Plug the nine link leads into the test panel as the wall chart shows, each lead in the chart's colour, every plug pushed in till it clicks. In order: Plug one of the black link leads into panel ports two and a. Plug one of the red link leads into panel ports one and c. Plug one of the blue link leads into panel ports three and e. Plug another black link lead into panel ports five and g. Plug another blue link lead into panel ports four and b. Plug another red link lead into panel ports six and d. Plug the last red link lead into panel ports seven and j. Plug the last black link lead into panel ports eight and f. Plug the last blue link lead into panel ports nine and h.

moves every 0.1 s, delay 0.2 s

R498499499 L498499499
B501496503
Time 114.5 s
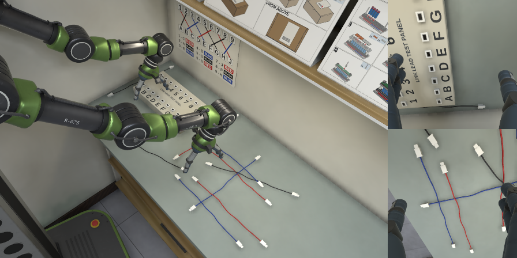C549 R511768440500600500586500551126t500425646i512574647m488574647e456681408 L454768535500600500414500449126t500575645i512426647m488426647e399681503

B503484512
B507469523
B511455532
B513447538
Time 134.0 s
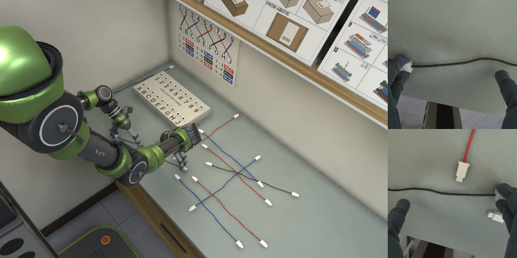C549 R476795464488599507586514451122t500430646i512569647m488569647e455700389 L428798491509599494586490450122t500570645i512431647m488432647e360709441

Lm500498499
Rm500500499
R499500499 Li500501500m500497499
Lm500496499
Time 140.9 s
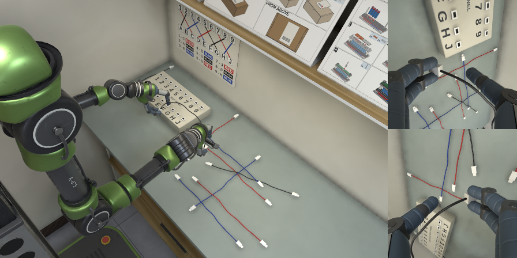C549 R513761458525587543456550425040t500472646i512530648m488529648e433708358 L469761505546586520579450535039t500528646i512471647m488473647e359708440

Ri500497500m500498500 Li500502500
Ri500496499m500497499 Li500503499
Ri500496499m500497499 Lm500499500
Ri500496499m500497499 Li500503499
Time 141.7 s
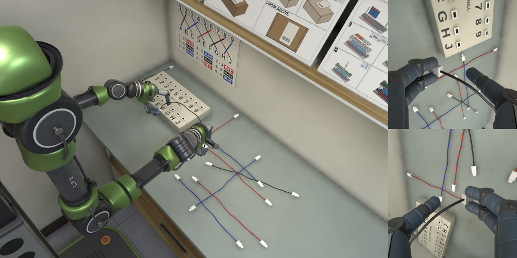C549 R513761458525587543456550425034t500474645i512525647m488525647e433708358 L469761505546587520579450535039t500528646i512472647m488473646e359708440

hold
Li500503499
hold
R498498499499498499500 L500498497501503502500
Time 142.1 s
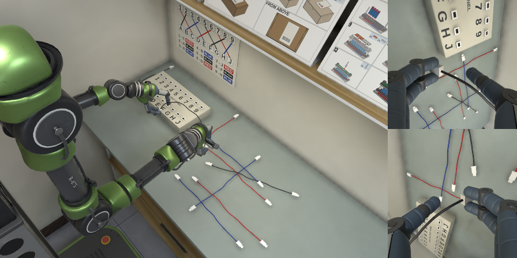C549 R513761458525587543456550425032t500474645i512524646m488524646e433708358 L469761505546587520579450535038t500528646i512473647m488474647e359708440

R496496500498495498500 L501496494504508505500
R491497499495490497500m500501501 L504498489507515509500
R485500499492486497500 L506503485509521513500
R480506497489483497500 L507510482509526516500m500497500
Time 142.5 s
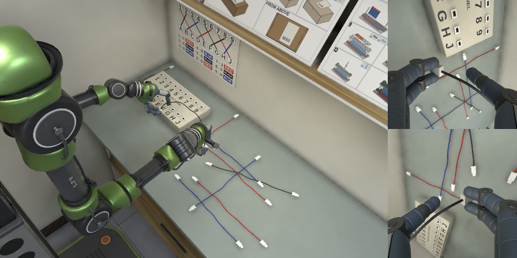C549 R513761458525587543459549423032t500474645i512524646m488524646e433708358 L469760504544587520582452530037t500528646i512473647m488474647e359708440

R476511496488482498500i500499500 L506516480509528518500
R474516494488481498500i500500501 L504521479508530518500
R474519493489481499500i500500501 L501524479507531517500
R473522492489480500500i500499500m500501500 L498526479506532515500
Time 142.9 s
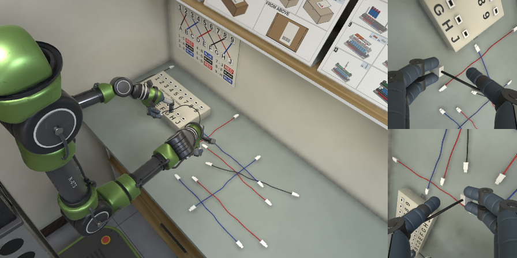C549 R507763457521591536476541412033t500474645i512524646m488524647e433708358 L471764499533593518594466500038t500528646i512473647m488474646e363708443

R472524491489479500500i500500499 L496527478504532514500
R471525490490479501500 L494528479503533513500
R471526489490478501500 L492529480501534512500
R471528488491478502500 L489529481499534511500
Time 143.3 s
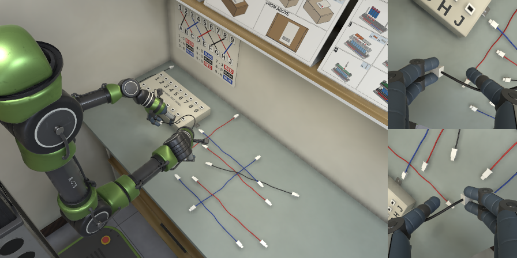C549 R498771454514595528497529404033t500474645i512524647m488524647e432708358 L471773492522596514592484465038t500528646i512474646m488473646e368708446

R471529487491477503500 L487529482497534509500
R472531486492477504500 L486529484494534508500
R473533485492477506500 L484529486491534507500i500501500
R477531487494479506500 L485525489489530506500
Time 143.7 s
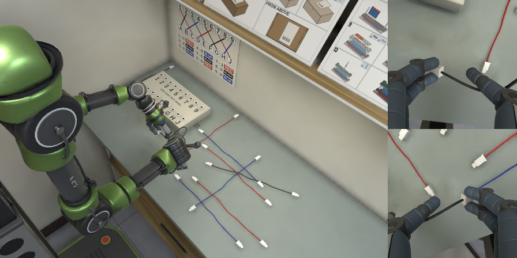C549 R488780450506598521521519404033t500474645i512525646m488524647e433708358 L467783485514599507573494432038t500528646i512474646m488473646e374707450

R482527490495483506500 L487520492488524504500
R489519494497488505500i500499500 L491513495491516503500
R494510496
L497502499
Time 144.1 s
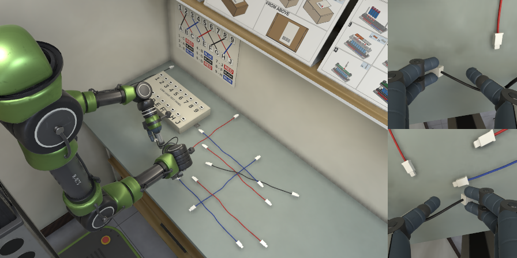C549 R481790446496599514541515410033t500474645i512525646m488524647e435708361 L463791482508599491548488413038t500528646i512473647m488473646e383704456

hold
Lm500499501
L499499499500500500500
Rm500501500
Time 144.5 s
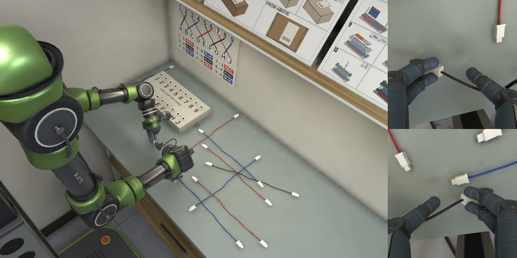C549 R480792445493599513544515412033t500474645i512524647m488524647e437708363 L462792481507599488544486411038t500528646i512473647m488473646e386703459

Li500501499
R501501496 L497501503
R503502489499500500500 L494502510m500499500
R505504486 L492504513499500500500
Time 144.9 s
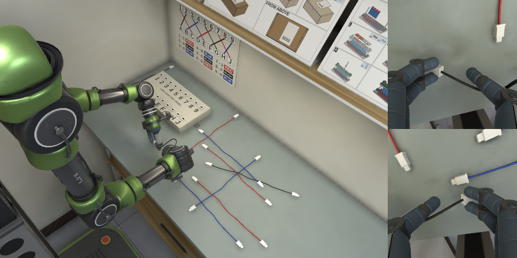C549 R480792445493599513544515411033t500474645i512524647m488525647e437708363 L462792481506599488544486411038t500528646i512473646m488473647e386703459

R504504489 L493504510
R502505494 L496505505i500501500
R500505498 L498505501m500499500
R499505499 L500505500
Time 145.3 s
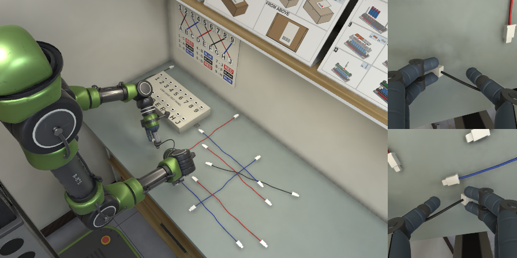C549 R482793442493599512544514411033t500474645i512524647m488525647e437708362 L460794485506599487544485412038t500528646i512473646m488473647e387702461

R499505499500500499500 L499505500
R499505499 L499505500
R499506499 L498506499
R499507499 L498507499
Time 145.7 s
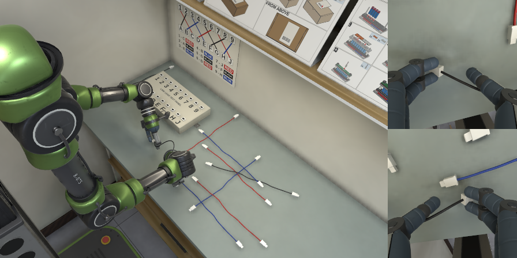C549 R482795441494599512544514411033t500474645i512524647m488525647e437708362 L460795485506599487544485412038t500528646i512473646m488473647e388702462

R499508499 L498507499
R499509498 L498508499
R499510498 L498510499i500500501m500498500
R498512497i500502501 L498512499
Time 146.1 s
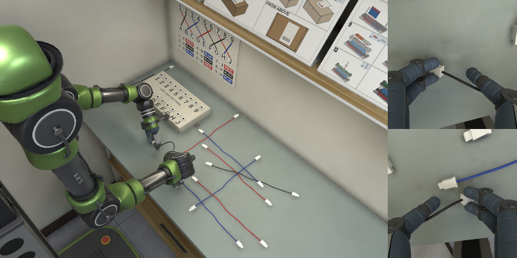C549 R482797441494599512544514411032t500474645i512523646m488523646e437708363 L460798485506599487544485412037t500528646i512474646m488474646e389701463

R498513497m500505502 L497513498
R499513497i500505502m500506502 L497513499500500500500i500495502m500494502
R498513497 L497514498i500494502
R498513497i500508503m500508503 L497515497i500492503m500492503
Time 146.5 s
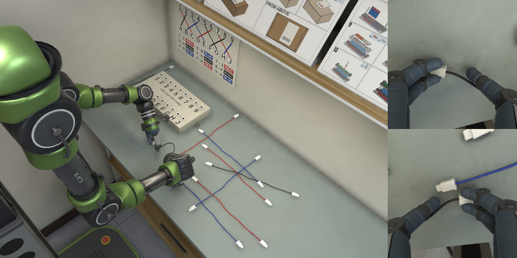C549 R482800441495599512544513411029t500474645i512520645m488520645e438708364 L460800485506599488544486412034t500528646i512478645m488477645e390700464

Ri500509503m500510503 L497514497i500490503m500490503
R498509498i500510504m500511504 L498511497i500489504m500489504
R498503499i500512503m500512504 L498505497i500488504m500488504
R499497499i500513504m500513504 L499499498i500486505m500487505
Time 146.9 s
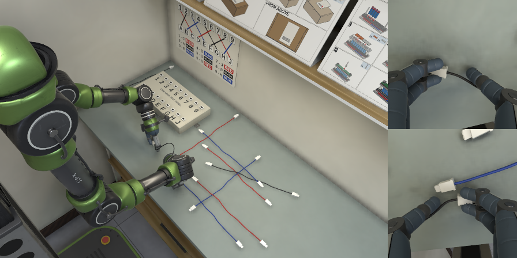C549 R482800441495599512544513411028t500474645i512519645m488519644e439708365 L460800485507599489544488411033t500528646i512479644m488478644e391699465

R499492499i500514504m500514505 L500494499i500485505m500486505
R500488499m500513504 L500490500i500485504
R500487500t500500501i500509502m500509502 L499488500m500488503
R500487501i500504500 L499488500m500493501
